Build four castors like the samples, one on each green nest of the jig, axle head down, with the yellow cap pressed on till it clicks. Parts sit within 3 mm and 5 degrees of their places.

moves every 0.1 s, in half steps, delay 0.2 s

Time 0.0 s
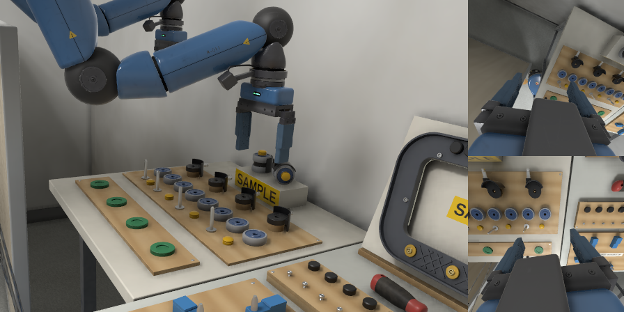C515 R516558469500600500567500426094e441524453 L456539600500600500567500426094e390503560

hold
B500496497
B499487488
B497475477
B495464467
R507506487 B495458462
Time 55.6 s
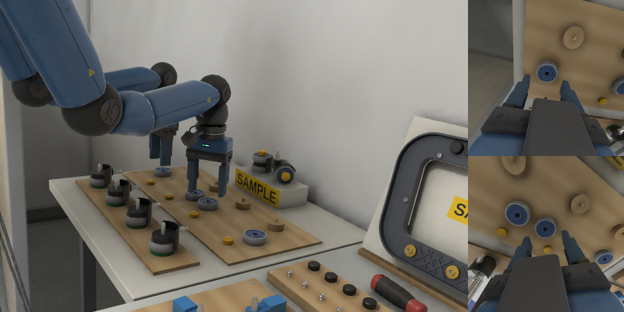C515 R490595509500600500595500468063e442536446 L455595566500600500552500415062e389540522

R500524500 L500524500
R500510500 L500510500
R500502500
hold
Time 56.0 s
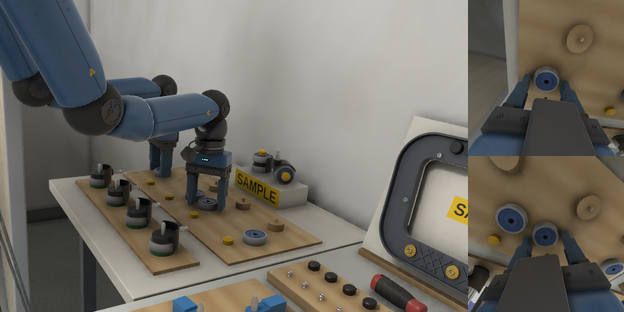C515 R490602509500600499595500468063e442535446 L455602566500600500552500415062e388540522

R500498500502500500460 L500498500500500500460
R500500500502500500460 L500500500500500500460
R500500500500500500460 L500500500500500500460
hold
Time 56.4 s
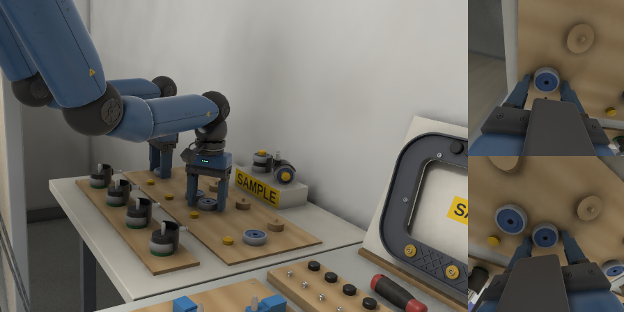C515 R490602509500600500595500468063e442535446 L455602566500600500552500415062e388540522

L500498500500500500460
R498500500500500500460 L500498500500500500490
R500500500500500500490 L500498500500500498490
R500500500500500500490 L500500500500500498490
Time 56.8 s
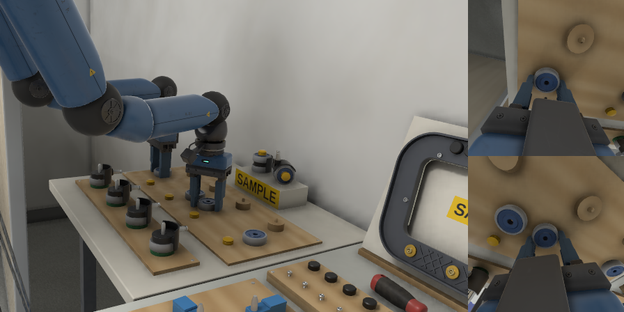C515 R490602509500600500595500468048e442535446 L455602566500600500552500415048e388540522

R500496500500500500490 L498498500500500500500
R500486500 L500490500
R498472498 L500478498
R494450495 L498456498
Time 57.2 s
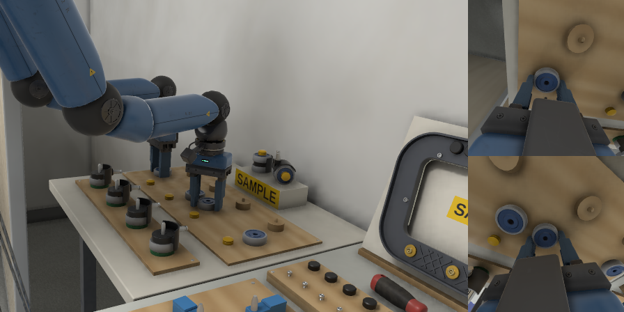C515 R490601509500600500595500468048e442535446 L455601566500600500552500415048e388540522

R489430491500502500500 L493438493
R470434475500514500500 L474434477
R452450459498528500500 L452440459
R439470450498534500500 L437460444
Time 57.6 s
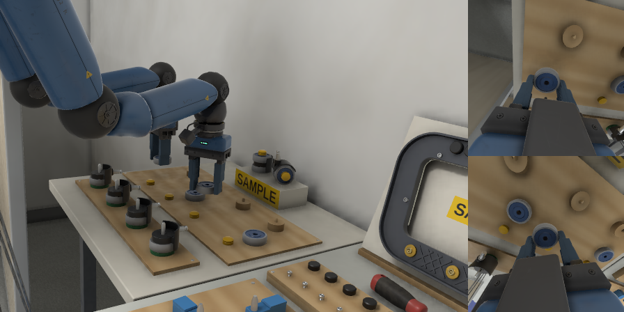C515 R487588507500600501593500464048e439538443 L453590564500600500552500415048e386541520

R433486445500536500500 L428482437
R431496443500538502500 L424496434
R433500443500538502500 L426500434
R433502445500538500500 L430500437
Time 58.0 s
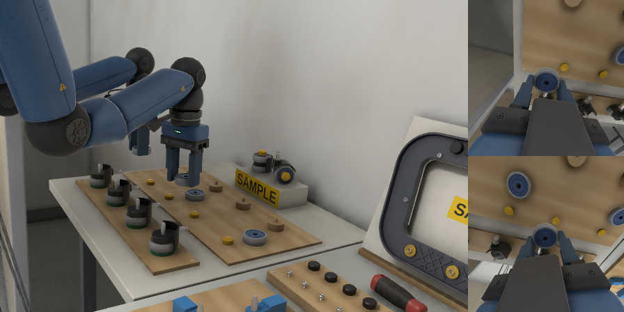C515 R473584495500600500580500440048e429543431 L438584551501600500552500415048e371545511

R433502445500536500500 L435500443
R441500450500532502500 L444500452
R450500459500528502500 L457500464
R465500470498520500500 L472502475
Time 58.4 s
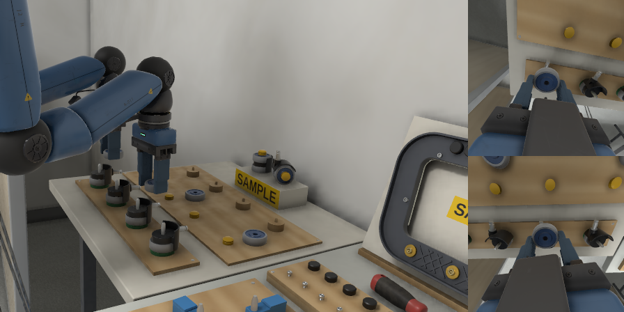C515 R459584483500600501561500421048e419546417 L424584538500600500552500415048e356546501

R480500482498512500500 L485502484
R491500493 L495500493
L498500500
hold
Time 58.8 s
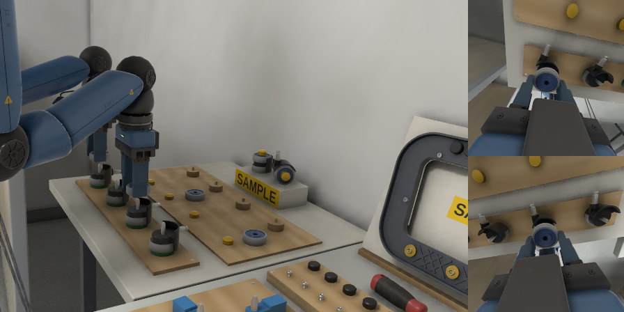C515 R453584479500600500552500415048e416546411 L420584534500600500552500415048e351545499

hold
hold
R500510500 L500508500
R502520500 L500520502
R500526500 L500526502
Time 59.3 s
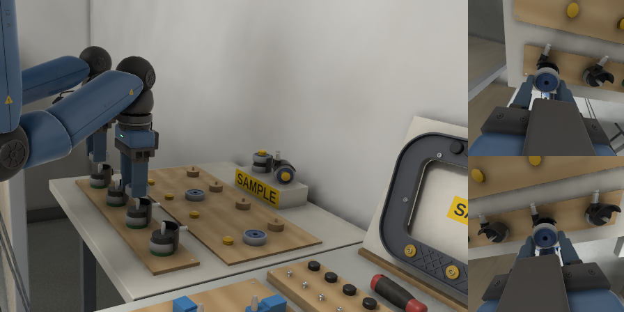C515 R453584479500600500552500415048e416546411 L419584535500600500552500415048e350545499

R500528500 L500528502
R500528500 L500528500
R500524500500500500510 L500524500500500500510
R500514500 L496520502
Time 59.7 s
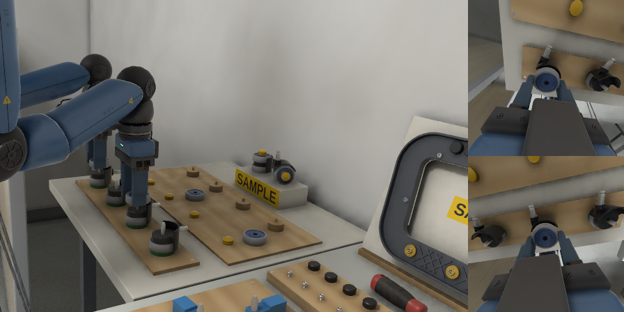C515 R454590479500600500552500415048e416546410 L420590535500600500552500415048e350545498

L496518502
hold
hold
R500500502
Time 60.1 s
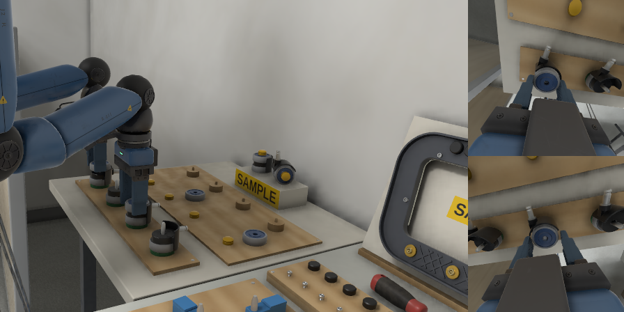C515 R453593479500600500552500415058e415546410 L420591534502600499552498415059e349545498

R498498502500500500504 L492512503503500506503
R500486502 L492500503
R504474502 L498486502
R520464498 L526474497
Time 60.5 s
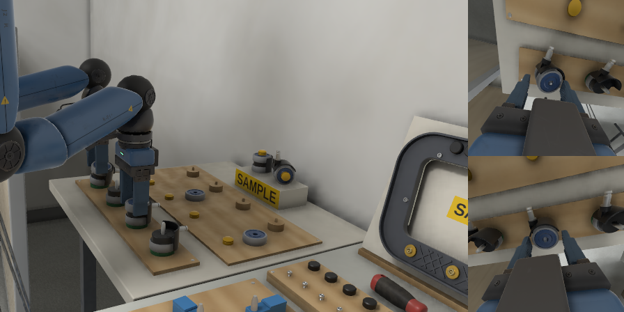C515 R453593479500600500552500415062e416546410 L420591534502600499552499415062e349545498

R543460492 L559466492
R574478487 L586476486500500500500
R596502483 L602492482
R606514482 L610498481
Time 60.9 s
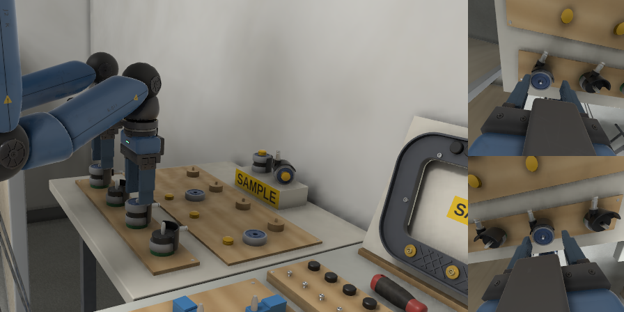C515 R460585478500600500552500415062e418546414 L428586534500600500552500415062e359546504

R608514483 L612498481
R608514483 L610500481
R606514482 L608500483
R604514482 L606498482
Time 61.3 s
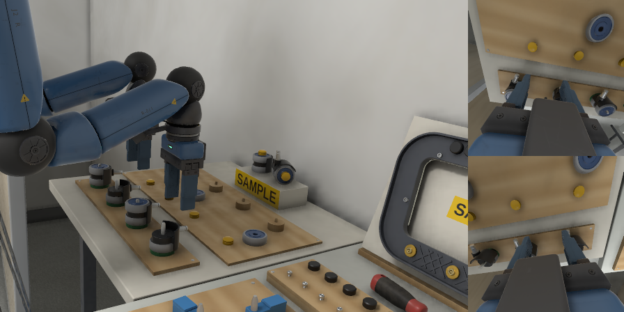C515 R483588474499600500552500415062e428545422 L452585529500600500552500415062e380544509

R600514482 L600500482
R586512484 L580514486
R567508489 L557528492
R545504494 L528530497
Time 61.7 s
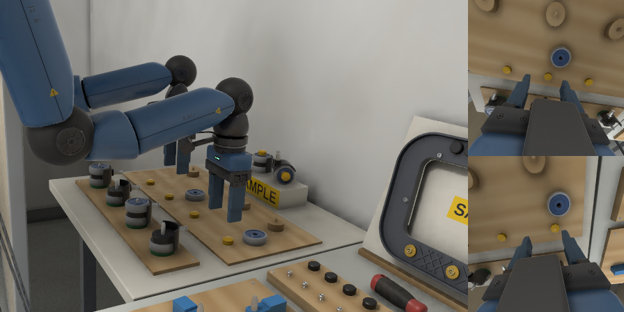C515 R506591470499600500552500415062e441541427 L475586525500600500552500415062e399537511

R526502497 L508522499
R510500499 L498512500
hold
hold
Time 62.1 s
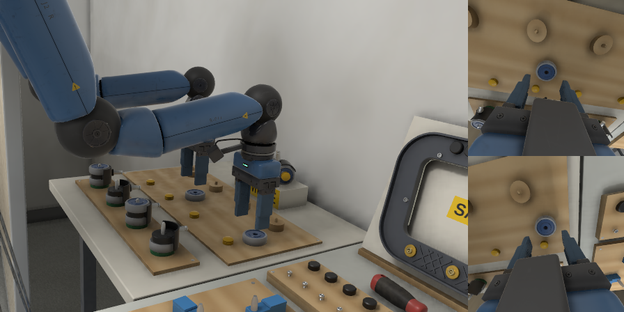C515 R515592469500600500552500415062e446540429 L481592524500600500552500415062e402536511

hold
hold
R500508500 L500508500
R500520500 L498520500
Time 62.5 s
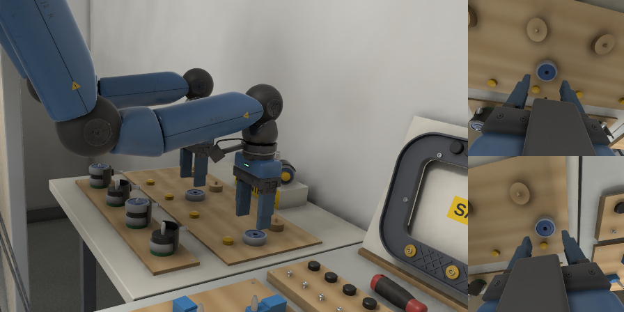C515 R515592469500600500552500415062e446540429 L481592524500600500552500415062e402536511

R498536500 L498534500
R498544500 L500544500
R500538500 L500538500
R502524500 L500524500
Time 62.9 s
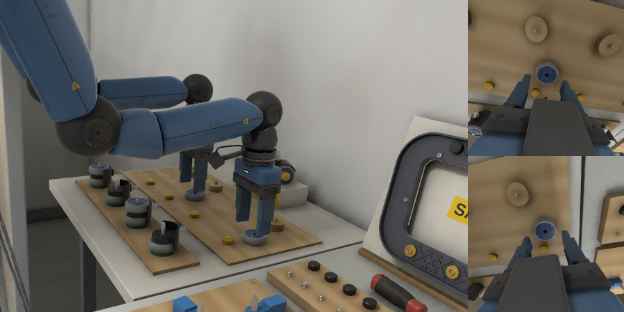C515 R514598469500600500552500415062e445540429 L480598524500600500552500415062e402536511

R500510500 L498512500
hold
hold
R500500500500500500460 L500498500500500500460
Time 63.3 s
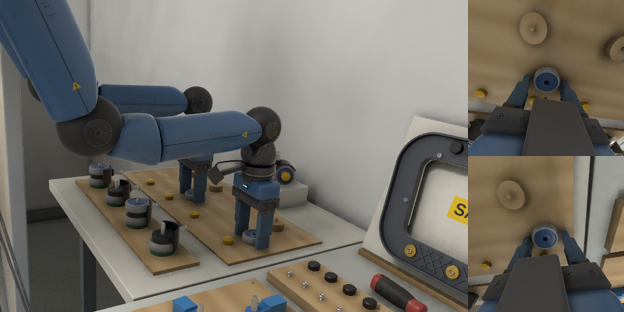C515 R515602469500600500552500415062e445540429 L480602524500600500552500415062e402536511

R500500500500500500460 L500500500500500500460
R500498500500500500460 L500500500500500500460
hold
R500500500 L500498500500500500460
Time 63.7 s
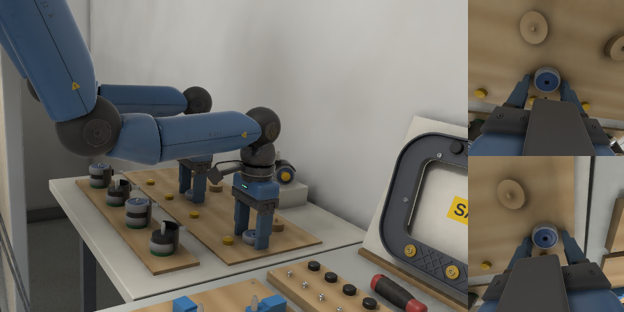C515 R515602469500600500552500415062e445540429 L480602524500600500552500415060e402536511

R500500500500500500460 L500498500500500500490
R500498500500500500490 L500498500500500500490
R500490500500500500490 L500490500500500500490
R500478500500500500490 L500476500
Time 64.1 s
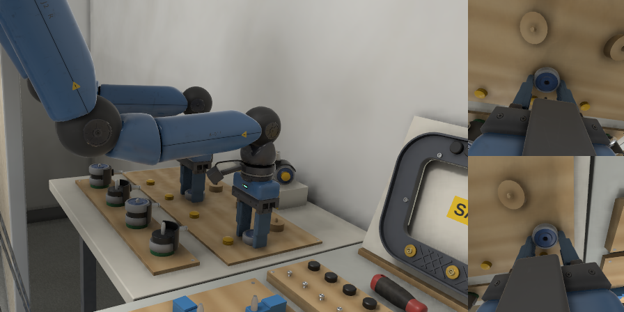C515 R515602469500600500552500415049e446540429 L480602524500600500552500415048e402536511

R496456498 L498456498
R490438495 L490440495
R469434487 L469434487
R442440478 L444440478
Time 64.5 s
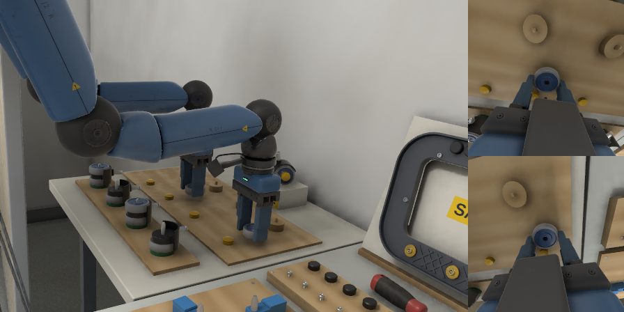C515 R514595468500600500552500415049e445540428 L480595524500600500552500415048e400537511

R421460470 L423460470
R409482465 L411482463
R407496463 L407496461
R409500463 L407500463
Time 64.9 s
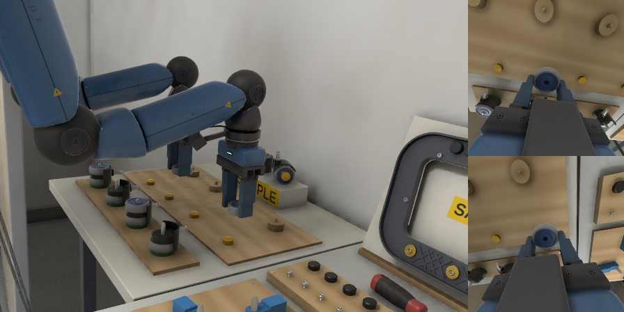C515 R501585463501600500552500415049e432544421 L467584519501600500552500415048e387542508

R413500465 L413500465
R419500468 L421500468
R432500473 L432502473
R448500479 L448502479
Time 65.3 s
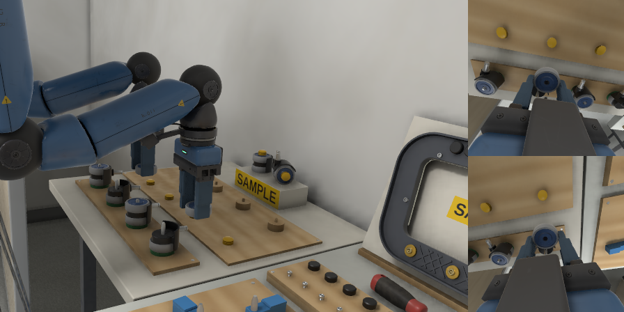C515 R481584456500600500552500415049e415546411 L448584511501600500552500415048e368546505

R465502487 L467500487
R481502492 L481500492
R492500497 L492500497
hold
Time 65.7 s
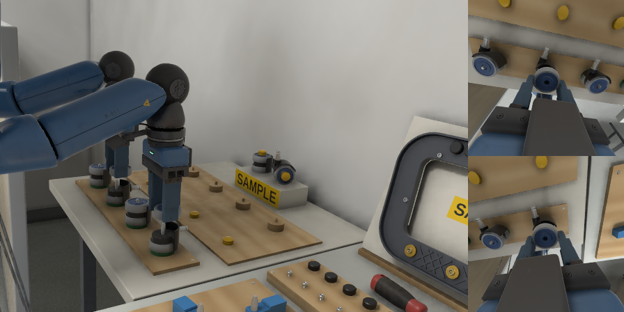C515 R471584451500600500552500415049e408545406 L437584507500600500552500415048e360546504

hold
hold
hold
R500508498 L498510500
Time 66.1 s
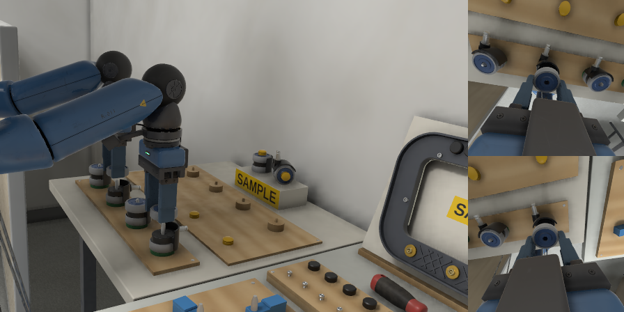C515 R470584451500600500552500415049e408545406 L437584507500600500552500415048e359546504

R500520498 L498520500
R500526500 L498526500
R500528500 L498528500
R500526500 L498526500
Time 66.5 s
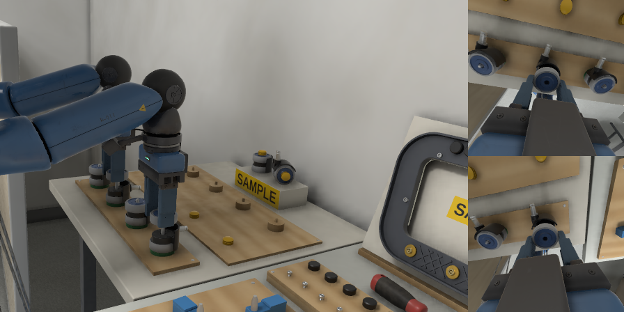C515 R470588451500600499552500415049e407545405 L437588507500600500552500415048e358546504

R500522500502500500510 L500522500500500500510
R500514500 L498520502
hold
hold
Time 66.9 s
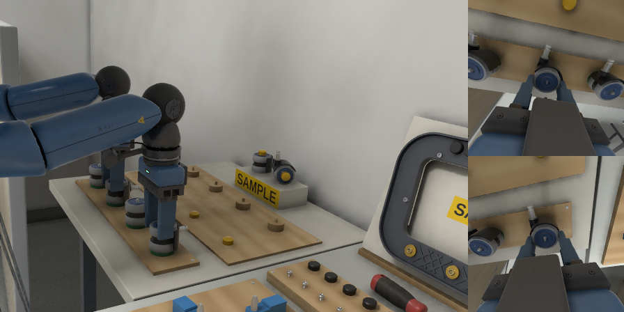C515 R470593451500600500552500415052e406545405 L436593507500600500552500415048e357546504

hold
hold
R500498500 L500496500
R500486500 L500488500
R504472502500500500477 L502478500
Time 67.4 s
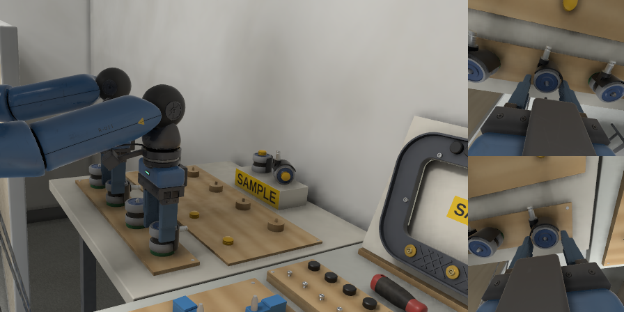C515 R470593451500600500552500415059e406545405 L436593507500600500552500415058e357546504

R525460513 L517466508
R550456523 L536464518500500500477
R575472534 L561484530
R594492541 L580510540
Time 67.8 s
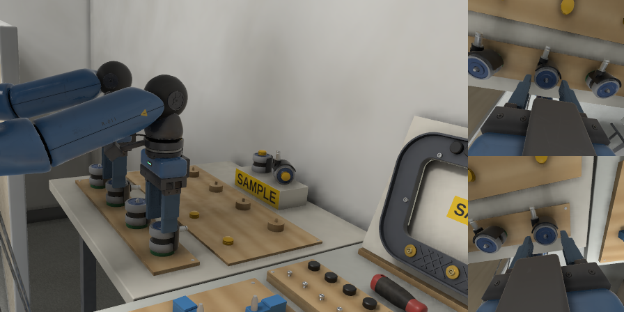C515 R474586453500600501552500415043e413546409 L439587508500600500552500415058e363546504

R600500546 L586520543
R594504543 L580520540
R571520533 L565516533
R544536520 L550512525
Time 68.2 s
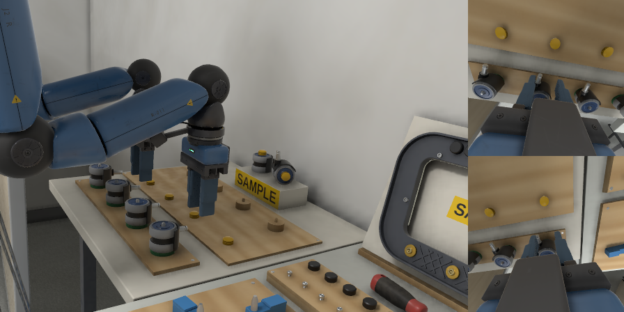C515 R494584462499600500552501415036e431544421 L456589516499600500552500415035e380544507

R519534508500500498500 L533508515
R504524500 L519504510
R498512498
R498504500
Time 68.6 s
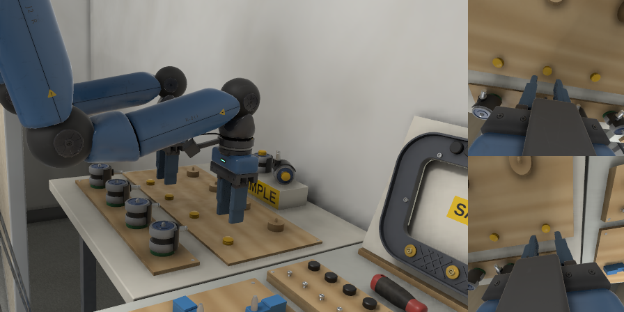C515 R503591466499600500552500415036e436543424 L466592521500600500552500415035e388542509

hold
hold
hold
R500508500 L502508500
R500520500 L504520500
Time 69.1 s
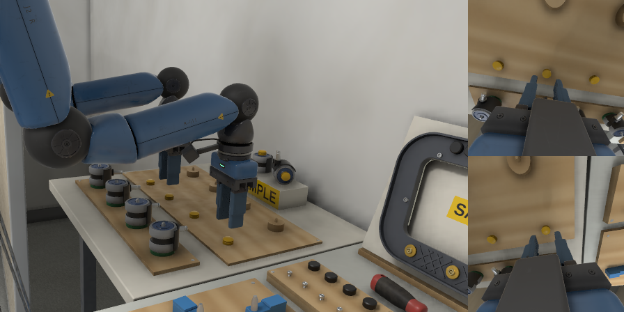C515 R503592466500600500552500415036e436543424 L466592522500600500552500415035e388542509

R500536500 L504534500
R500544502 L502546500
R500538502 L500540500
R500524500 L500524500
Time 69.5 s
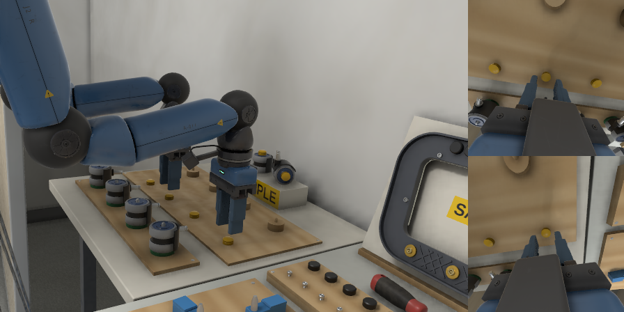C515 R503598466500600500552500415036e435543424 L467598522500600500552500415035e388542509

R500512500 L500510500
hold
hold
R500498500500500500465 L498500500500500500465
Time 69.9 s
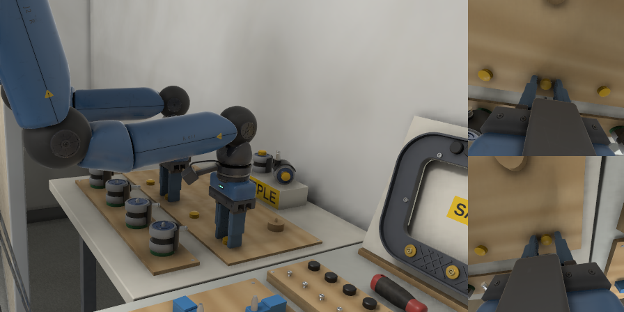C515 R503603466500600500552500415036e435543424 L467603522500600500552500415035e389542509

hold
hold
hold
hold
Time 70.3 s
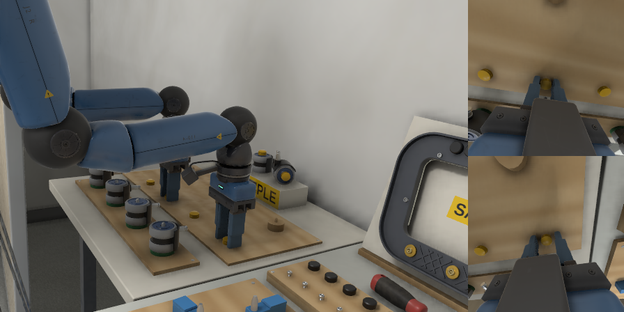C515 R503603466500600500552500415027e435543424 L467603522500600500552500415021e388542509

hold
R500498500 L500496498
R500486500 L500486500
R498470500 L500472500
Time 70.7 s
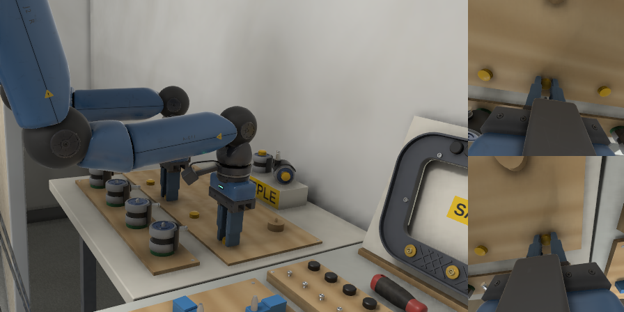C515 R503602466500600500552500415021e435543424 L467602522500600500552500415020e388542509

R494446497 L496450498
R485428492 L487430493
R454432479 L458432480
R423448466 L429446467
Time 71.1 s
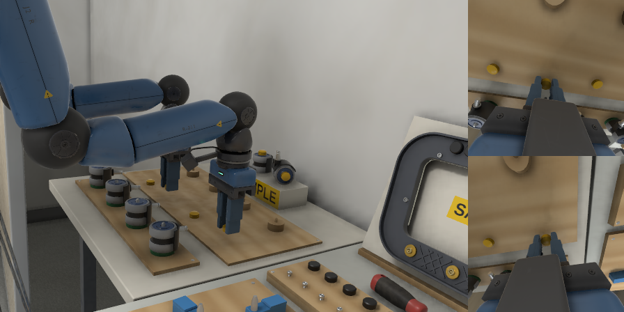C515 R502591465500600500552500415021e434543423 L466592521500600500552500415020e387542508

R408470459 L412468457
R404490456 L410488455
R417500462 L421498462
R436500472 L438500472
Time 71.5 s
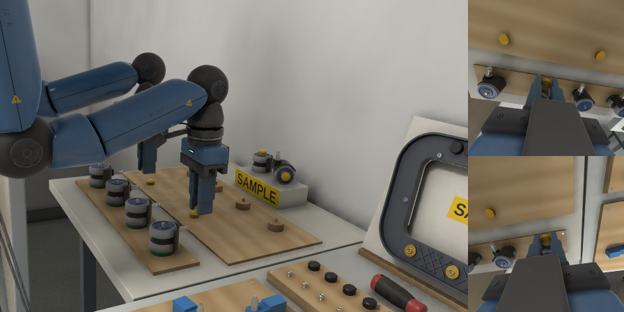C515 R483584457500600500552500415021e419546414 L449584513500600500552500415020e372545505

R458502482 L460502480
R475502489 L477502488
R488500495
hold
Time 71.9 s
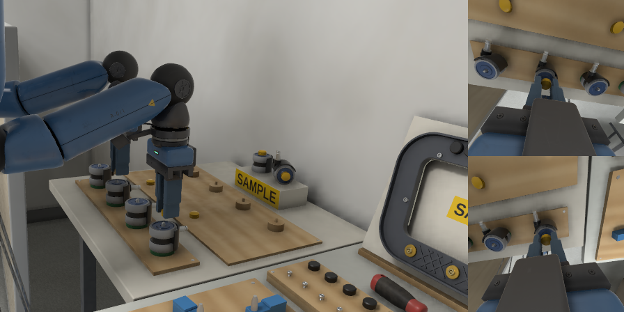C515 R473584453500600500552500415021e410546407 L439584508500600500552500415020e362546504

R500500500
L498500500
hold
L500500500
hold
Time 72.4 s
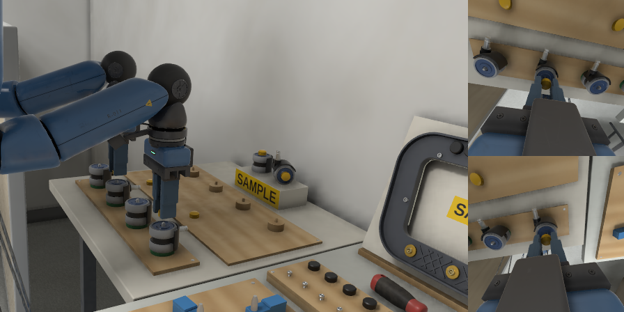C515 R473584452500600500552500415021e410546407 L439584508500600500552500415020e362546504

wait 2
R498508500 L498508500
R498518500 L498518500
R498520500 L498520500
R500518500 L500518500
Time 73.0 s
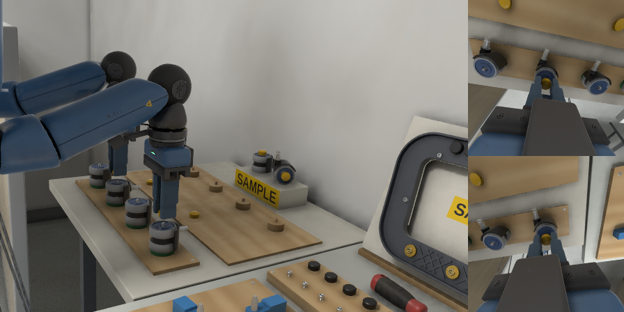C515 R472585452500600500552500415021e409546407 L439586508500600500552500415020e361546504

R500518500 L500518500
R500520500 L500518500
R500524500 L500522500
R500528500 L500528500
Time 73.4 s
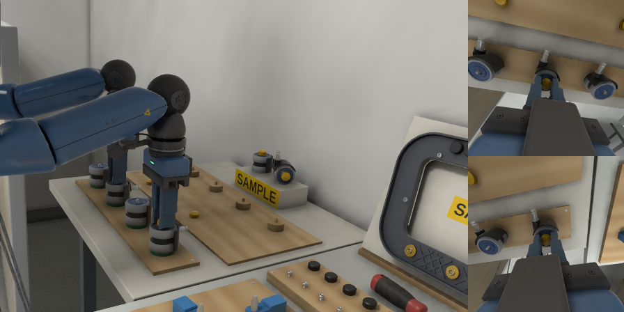C515 R472589452500600500552500415021e409545406 L439589508500600500552500415020e360546504

hold
L500526502
R502524500
hold
